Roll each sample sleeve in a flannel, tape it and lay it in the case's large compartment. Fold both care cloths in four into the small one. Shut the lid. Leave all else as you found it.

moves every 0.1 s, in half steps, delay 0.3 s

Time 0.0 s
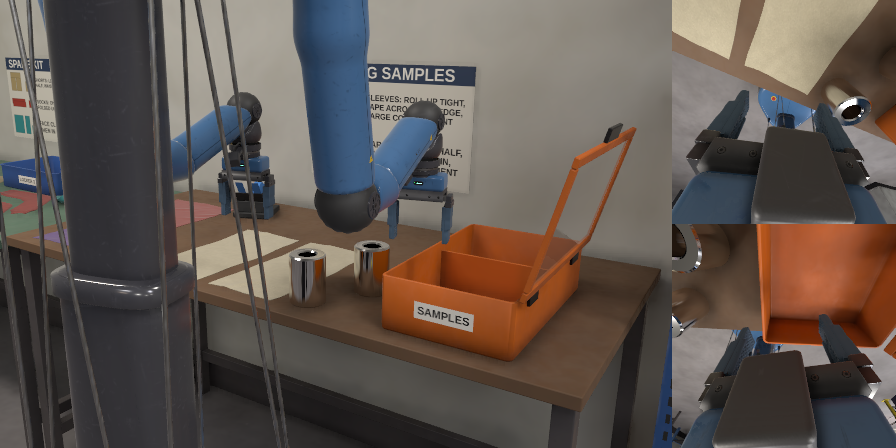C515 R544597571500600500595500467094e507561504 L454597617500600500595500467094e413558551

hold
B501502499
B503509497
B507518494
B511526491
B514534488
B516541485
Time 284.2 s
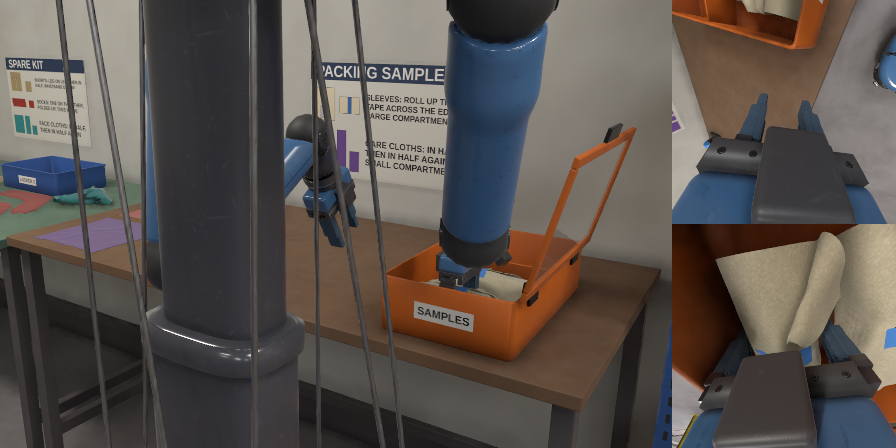C515 R563632557501600501556498583094e551566478 L507591561528586542452550428045e446577481

R500416500
R500412500502500498483
R496410508510500493500
R491410517521500485466
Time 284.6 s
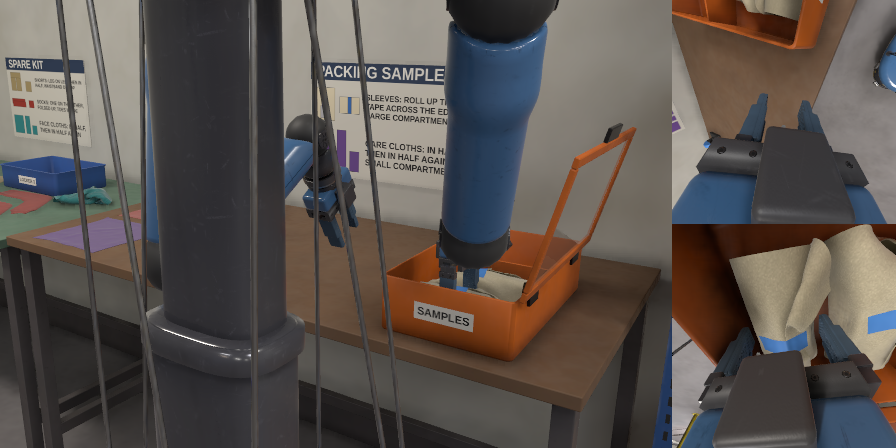C515 R563623558501600502556498583094e551566478 L507591561528586542452550428045e446577482

R484408525527500482500
R478414529525500482500
R485448519515500489500
R494482508
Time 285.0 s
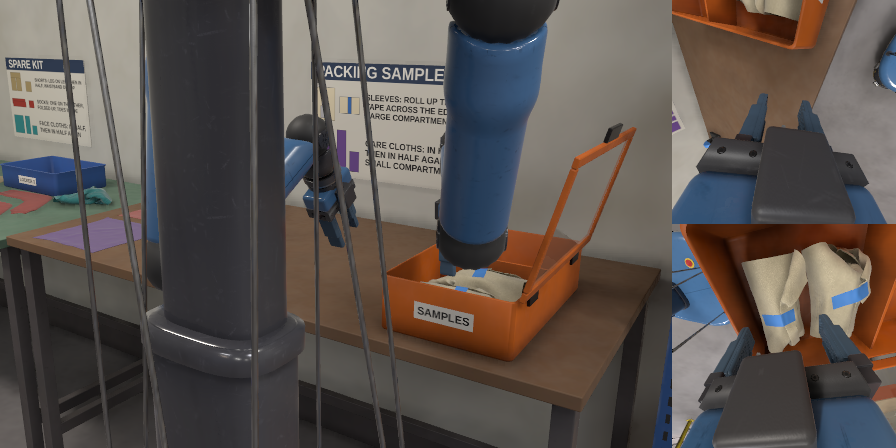C515 R562603559507599510555487582090e550566477 L508591561528586542452550428045e446577481

hold
hold
hold
hold
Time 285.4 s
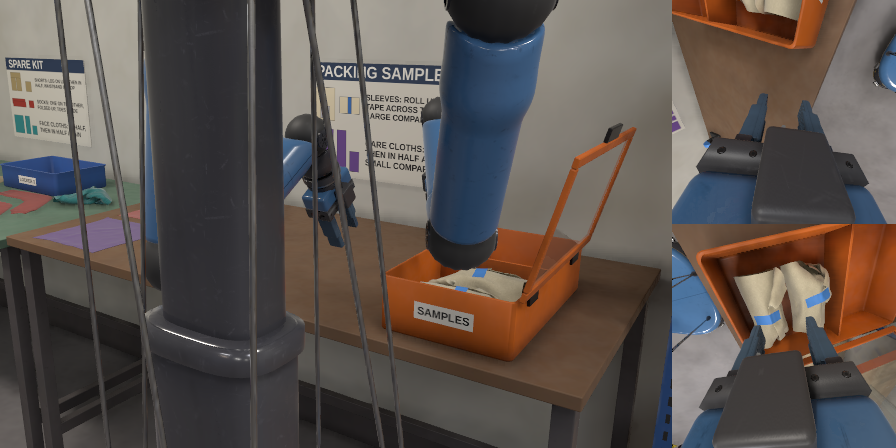C515 R559591563516596522554473580060e547566477 L507591561528586542452550428045e446577482

hold
R500500500 B500501500
B501504500
B501508500
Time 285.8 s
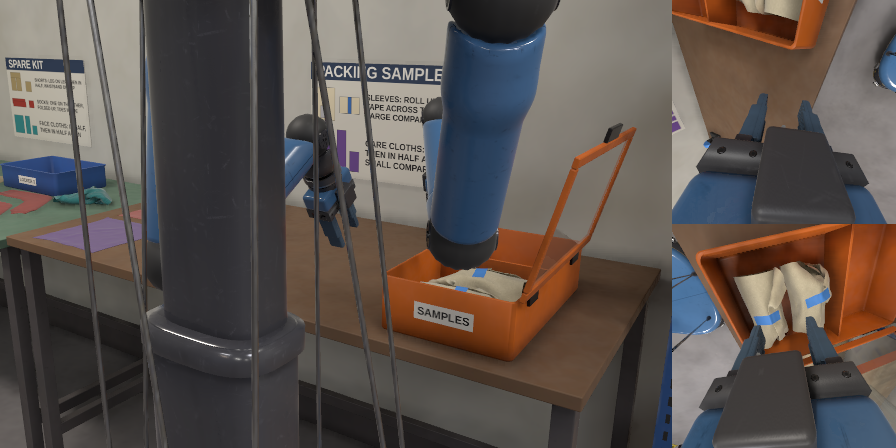C515 R559591564516596522554473580060e547566477 L508591561528586542452550428045e446577482

B502511500
B503515500
B503520500
B503524500
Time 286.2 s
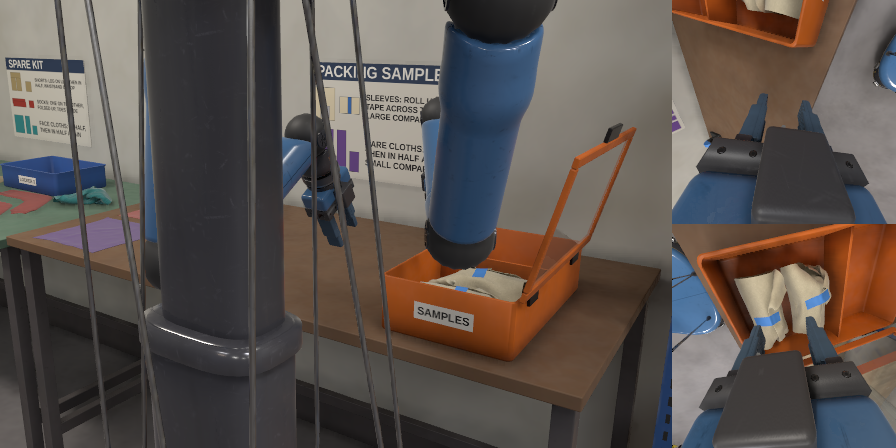C515 R558591564515596522554473580060e546566479 L507591562528586542452550428045e445577483

B504527500
B505530500
B506533500
B506537500
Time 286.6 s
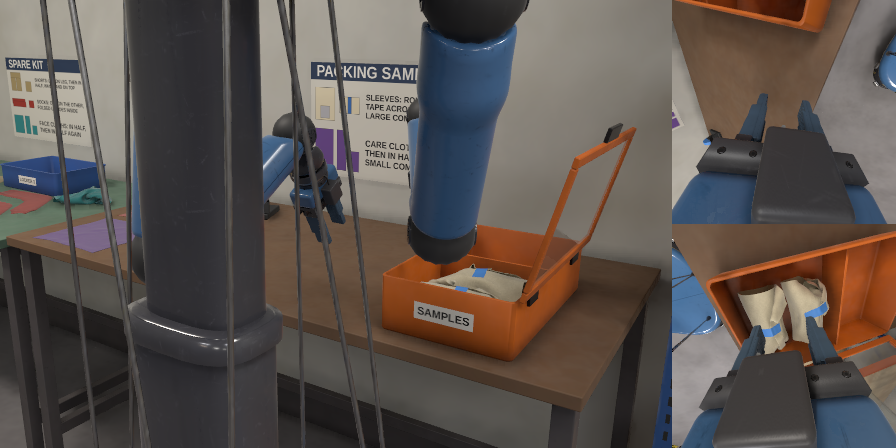C515 R552591570515596522554473580060e539566484 L500591568528586542452550428045e439577488

B507540500
B507543500
B508546500
B508549500
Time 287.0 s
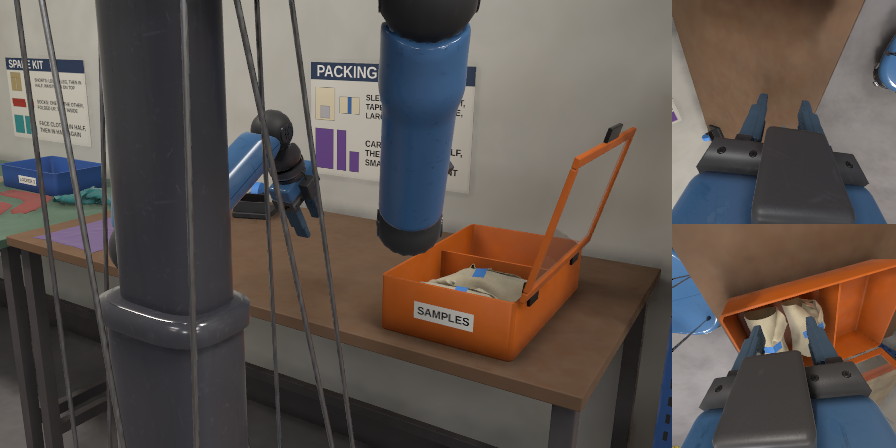C515 R541591581515596522554473580060e528566495 L489591578528586542452550428045e428577499

B508552500
B509554500
B509556500
B510558500
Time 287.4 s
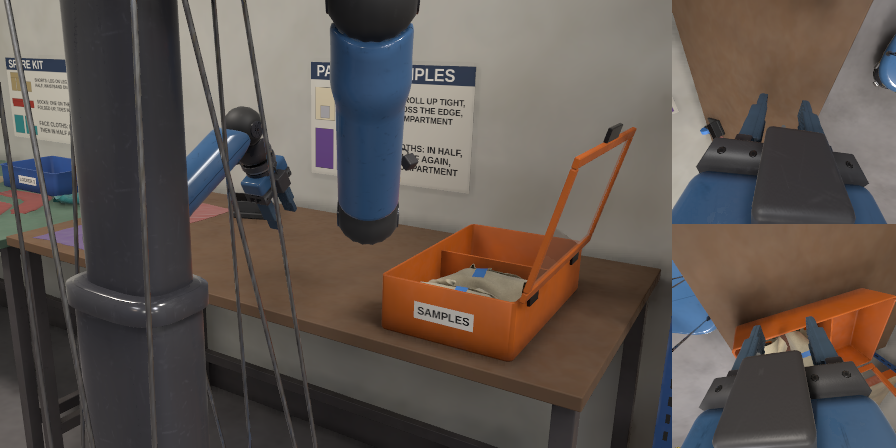C515 R526591595515596522554473580060e513566509 L474591592528586542452550428045e413577513

B510560500
B510562500
B510564500
B510564500
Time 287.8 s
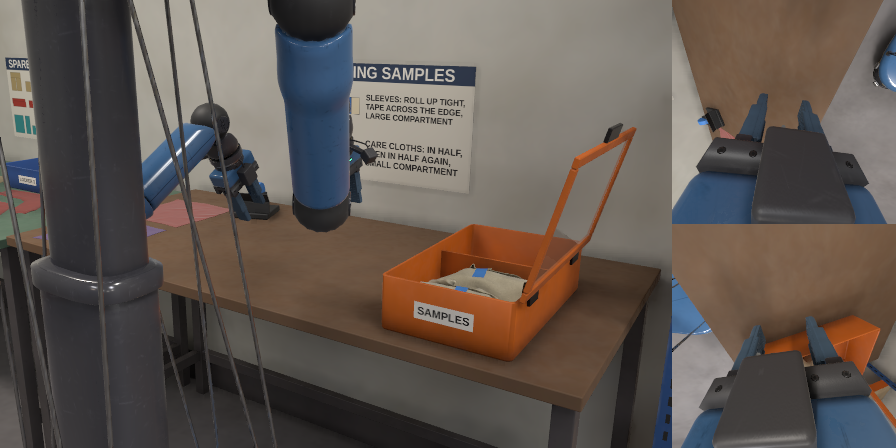C515 R507591612515596522554473580060e495566526 L456591610528586542452550428045e394577530

B511565500
B511566501
B511567500
B511567500
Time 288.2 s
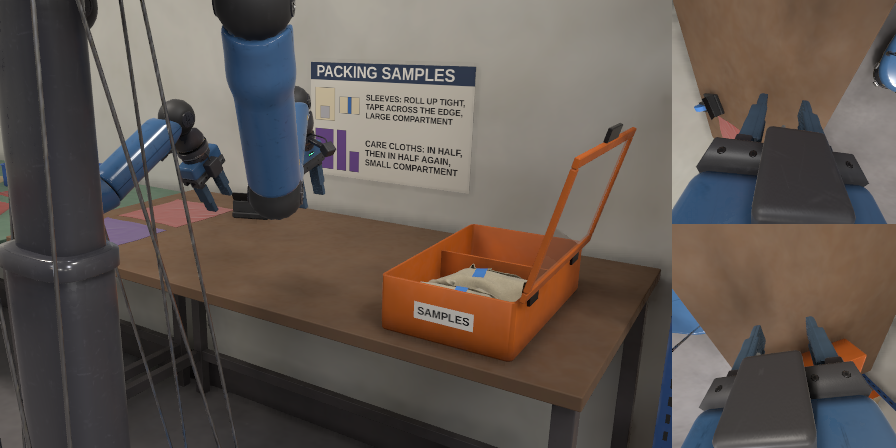C515 R486591632516596522554473580060e474566546 L434591629528586542452550428045e373577550

B511567500
B511566500
B511566500
B511566500
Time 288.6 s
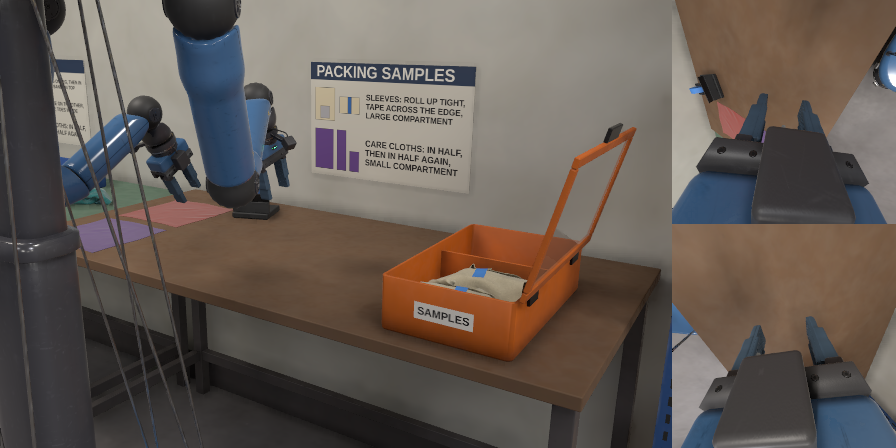C515 R464591653516596522554473580060e452566566 L412591650528586542452550428045e351577571

B510565500
B510563500
B510562500
B510561500
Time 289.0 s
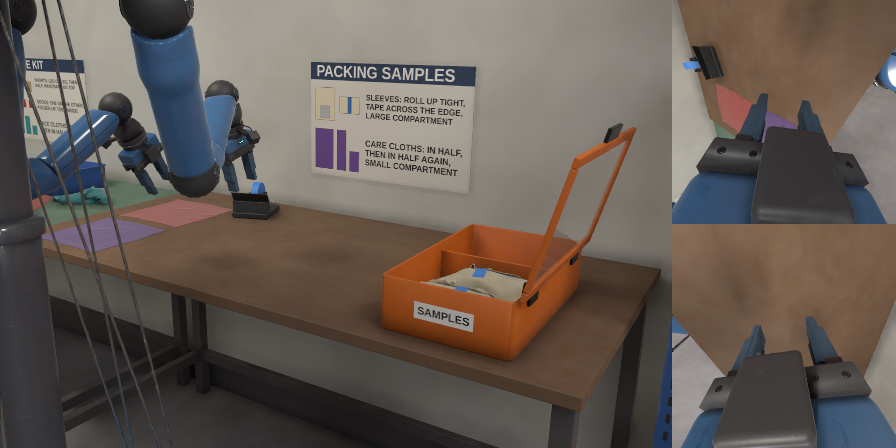C515 R442591673516596522554473580060e430566587 L390591671528586542452550428045e329577591

B510559500
B510557500
B509555500
B508553500
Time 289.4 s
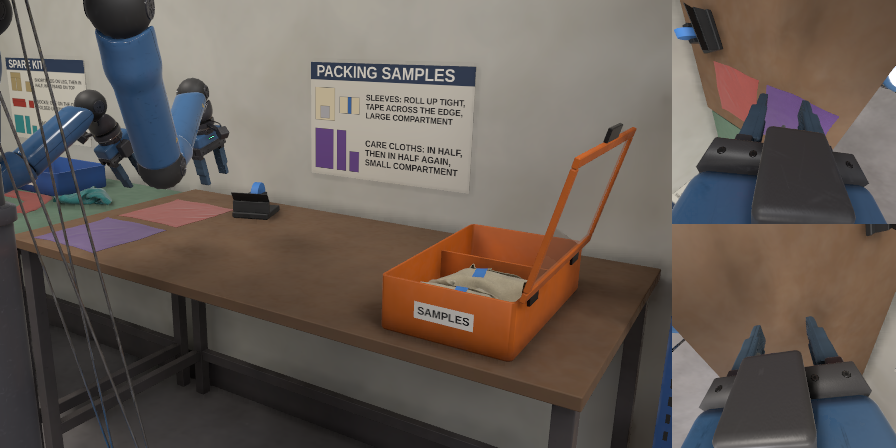C515 R421591693516596522554473580060e409566606 L369591690528586542452550428045e308577610

B508550500
B508547500
B507545500
B507542500
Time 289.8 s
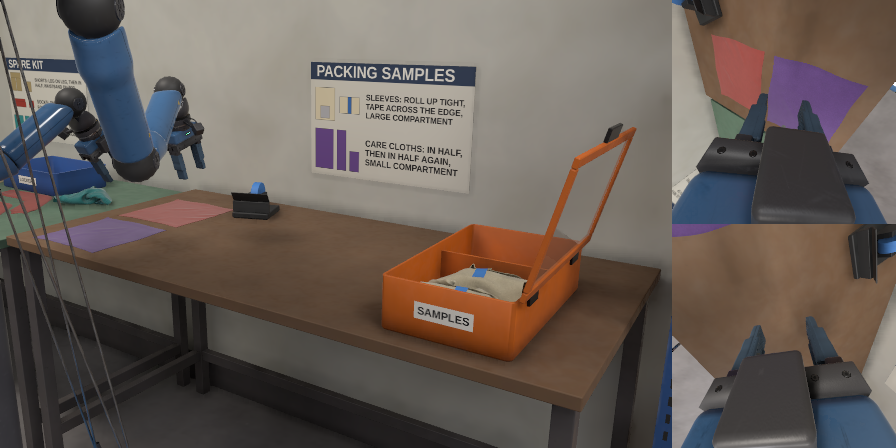C515 R403591710516596522554473580060e390566624 L351591707528586542452550428045e290577628

B506538500
B506535501
B505532501
B505528500
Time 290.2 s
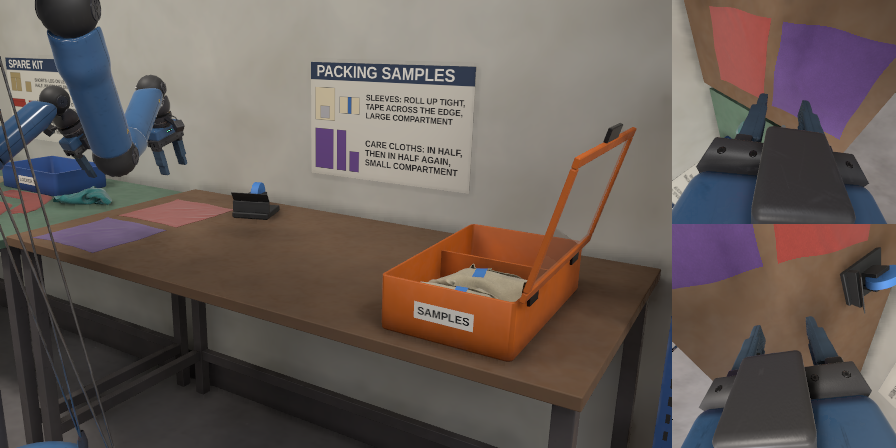C515 R388591724516596522554473580060e375566638 L336591721528586542452550428045e275577642

B504524499
B503521500
B503517500
B502513500
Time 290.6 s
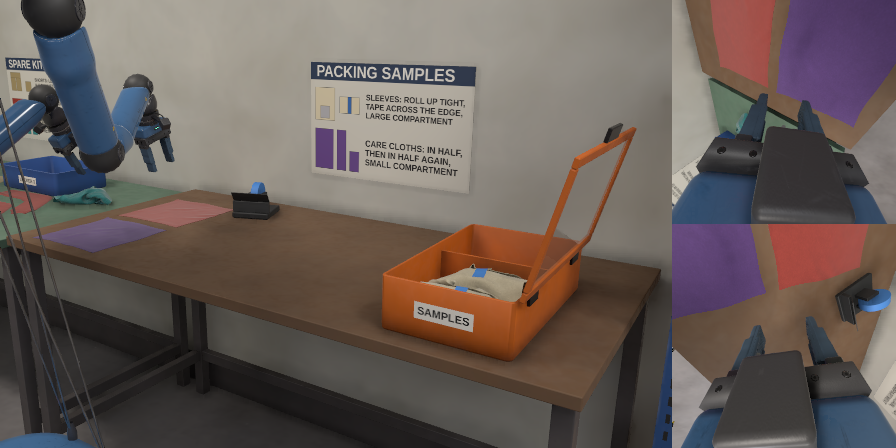C515 R377591734516596522553473580060e365566648 L325591731528586542452550428045e264577652

B501509500
B501505500
hold
B500501500
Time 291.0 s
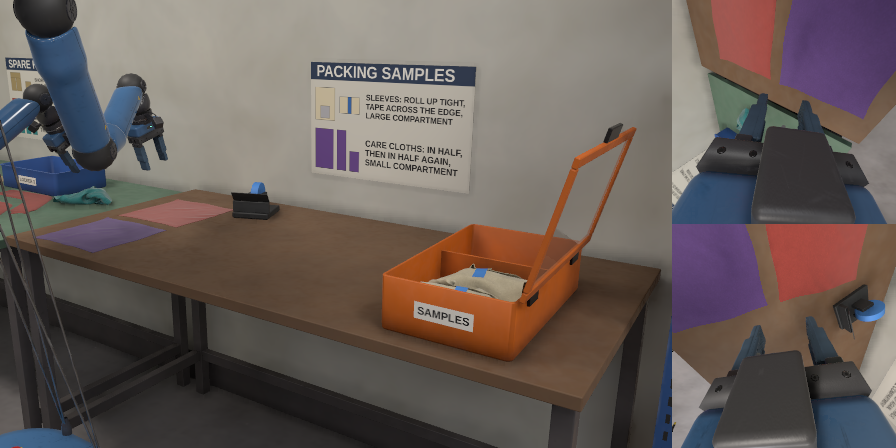C515 R371591740516596522553473580060e359566653 L319591737528586542452550428045e258577657

hold
B500503500
B501504500
B501505500
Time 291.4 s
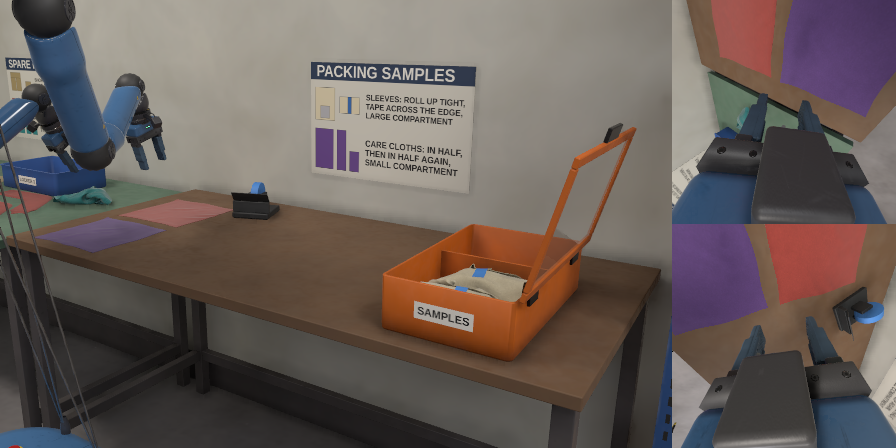C515 R370591740516596522553473580060e358566654 L319591738528586542452550428045e257577658

B501505500
B501506500
B501506500
B501507500
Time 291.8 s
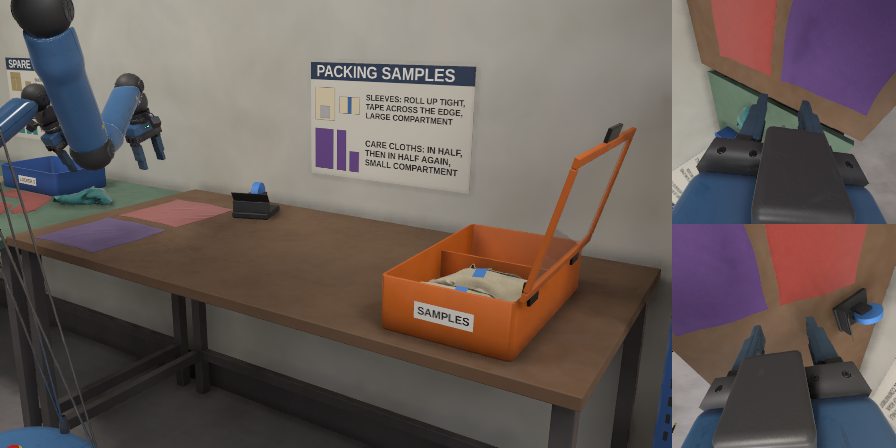C515 R369591741516596522553473580060e357566655 L317591739528586542452550428045e256577659

B501508500
B502509500
B502509500
B501509500
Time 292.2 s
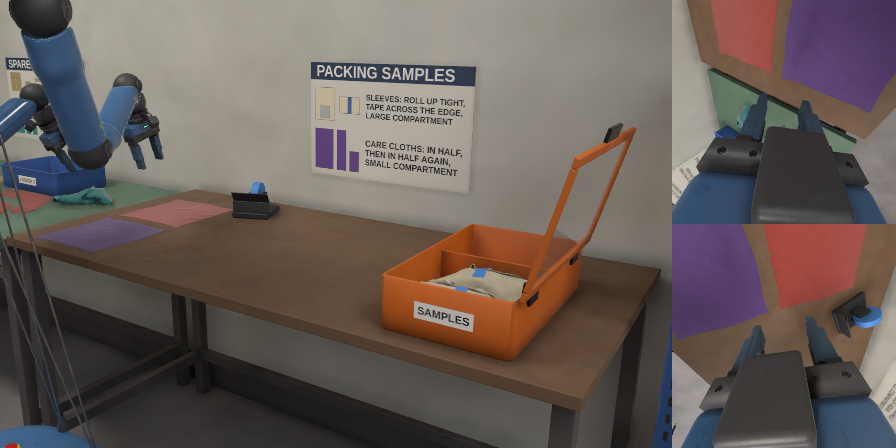C515 R367591743515596522553473580060e355566657 L315591740528586542452550428045e254577661

B501509500
B502510500
B502510500
B502510500
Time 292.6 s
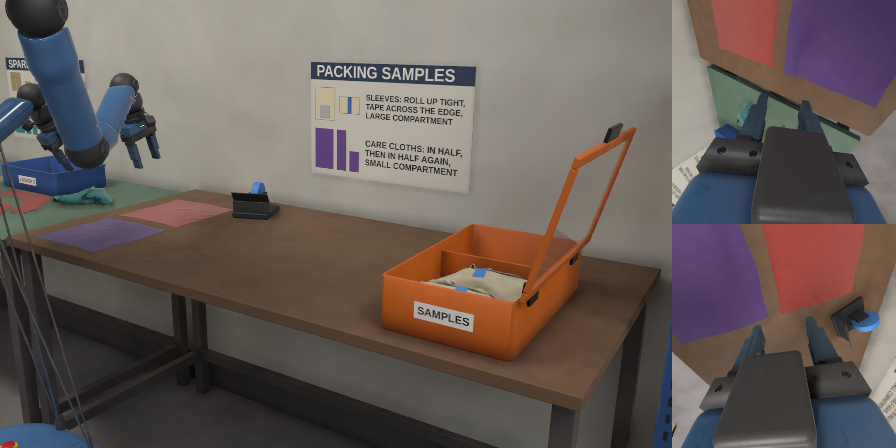C515 R364591746516596522553473580060e352566660 L312591744528586542452550428045e251577664

B502510500
B502511500
B501511500
B501510500
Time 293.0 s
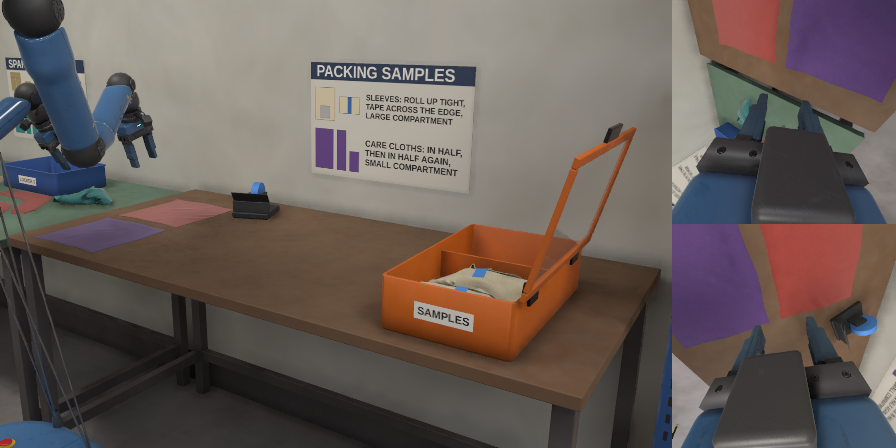C515 R361591749516596522553473580060e349566663 L309591746528586542452550428045e248577667

B501509500
B502509500
B502509500
B502509500
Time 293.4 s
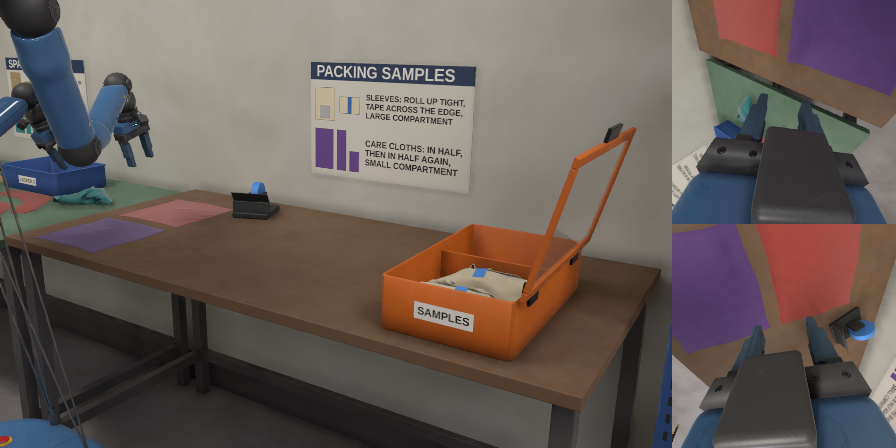C515 R357591752516596522553473580060e345566666 L306591750528586542452550428045e244577670

B501508500
B501507500
B501507500
B501506500
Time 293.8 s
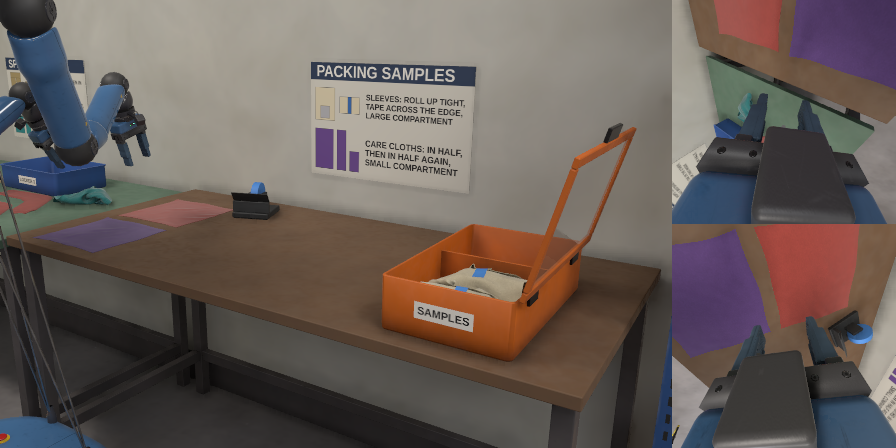C515 R355591755515596522553473580060e342566669 L303591752528586542452550428045e241577673

B501505500
B501504500
B500504500
B500503500
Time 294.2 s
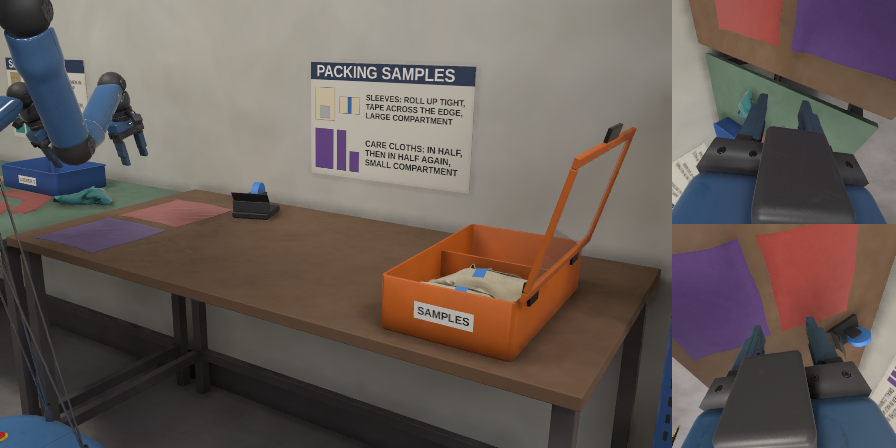C515 R352591757516596522553473580060e340566671 L300591755528586542452550428045e239577675

hold
hold
hold
hold
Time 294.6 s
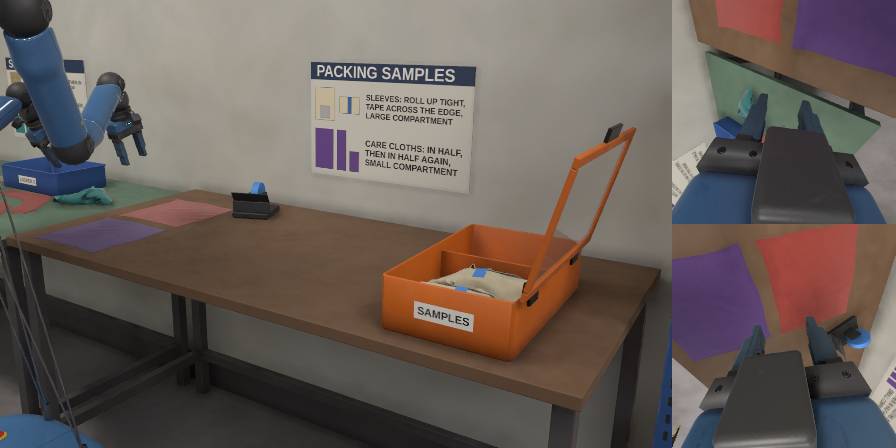C515 R351591758515596522553473580060e339566672 L299591756528586542452550428045e238577676

hold
hold
hold
hold
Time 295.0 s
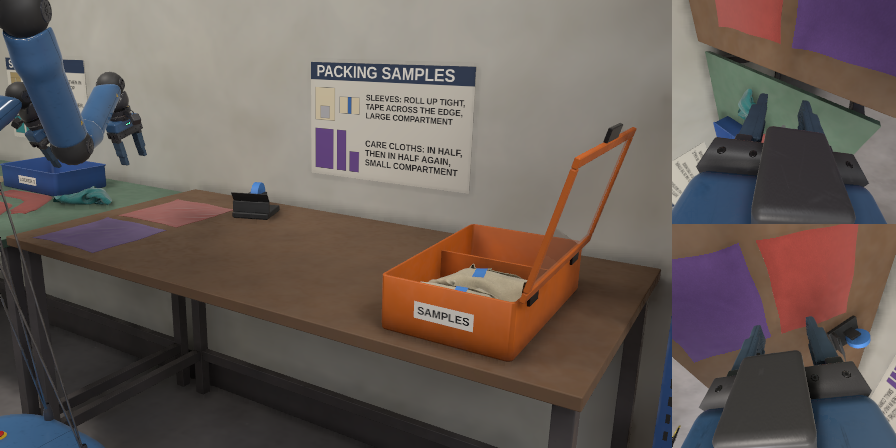C515 R351591758515596522553473580060e339566672 L299591756528586542452550428045e238577676

hold
hold
hold
hold
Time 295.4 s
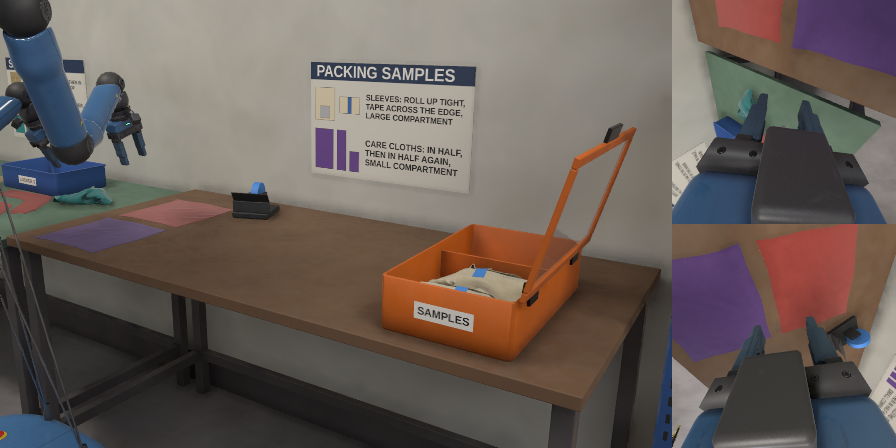C515 R351591758516596522553473580060e339566672 L299591756528586542452550428045e238577676

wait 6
R500502494500500500497 L502504496498500502500
R502516462496500502500 L517532481492500505500
R507532428494500504500 L534560464483500511500
R509540416494500506500 L539570458481500513500
R509540418492500505500 L537568460479500513500
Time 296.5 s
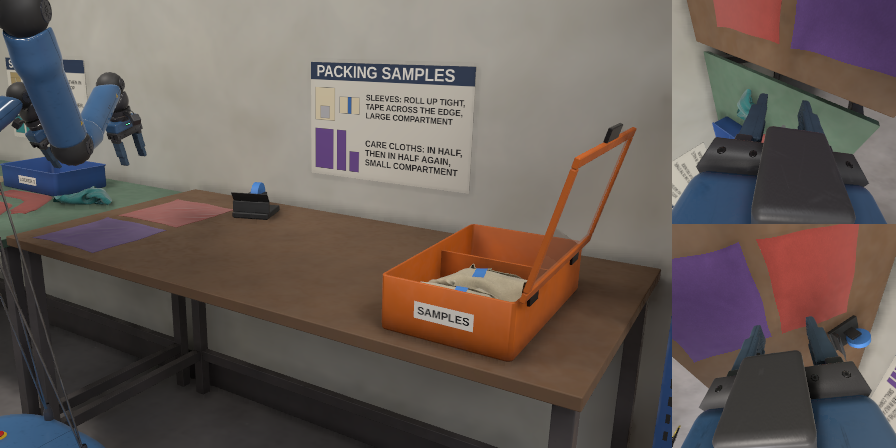C515 R351591757515596522553473580060e339567672 L300593755527587541452549427045e238577676

R507542424492500505496 L532564464479500513500
R504544430492500505494 L526562468479500513500
R502544438492500505500 L520560473479500513500
R502544442492500503500 L515560477479500513500
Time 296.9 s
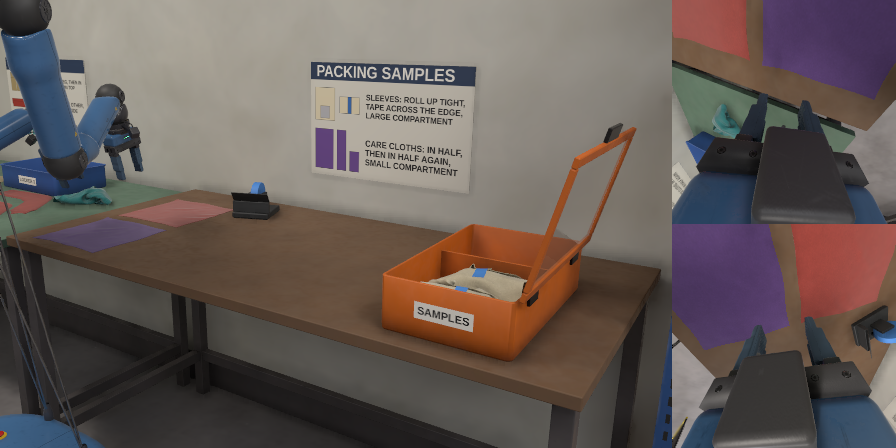C515 R353600739512598517554480581053e339573658 L308608746518595527448533421045e239578681

R501544448492500503500 L511556481479500513500
R501544454492500505495 L509554485481500513500
R501546460492500505500 L504554492485500509500
R498548464492500505500 L502552496492500505500
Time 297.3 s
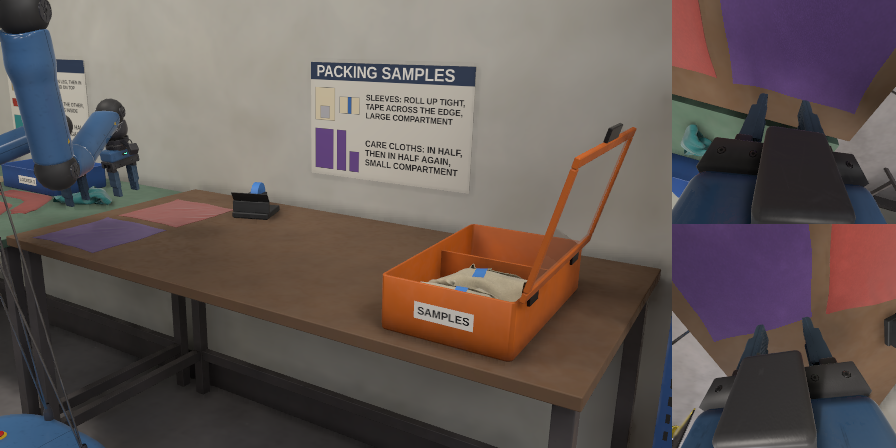C515 R353610725508599511555487583051e339577645 L312622741508599512446514417045e245578685

R496548472494500506500 L500546498494500504500
R493548478494500504500 L500538498496500502500
R493552484494500504500 L500526500498500502500
R493556488496500504497 L498516500
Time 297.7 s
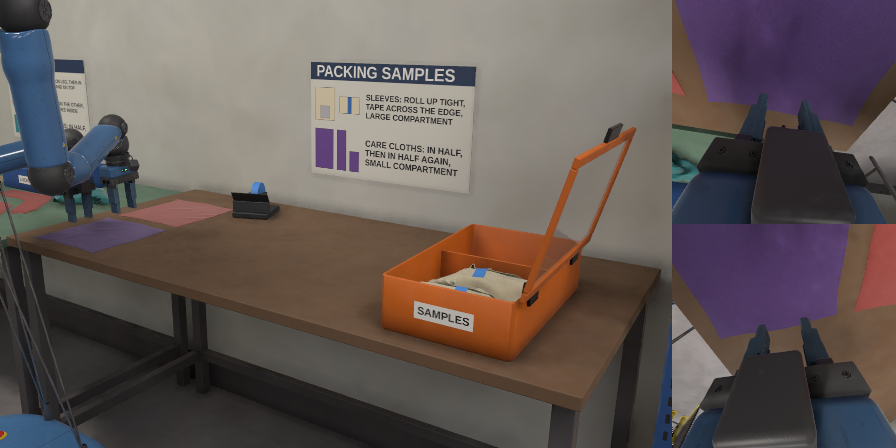C515 R353621717504600505555494583046e338578637 L313634739501600502445502416045e249578689

R495552492496500502497 L500508500
R494544494496500502497 L500506500
R498528496498500502497 L500502500500500498497
R500516500 L500502500500500498508
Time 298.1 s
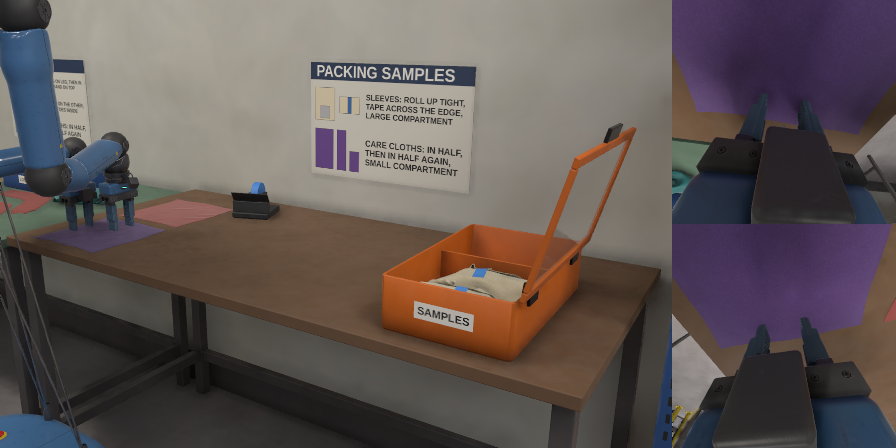C515 R352633713501600500555499583046e338578634 L313639739500600501445500416045e250578690

R500508500
R500504500
R500502500
hold
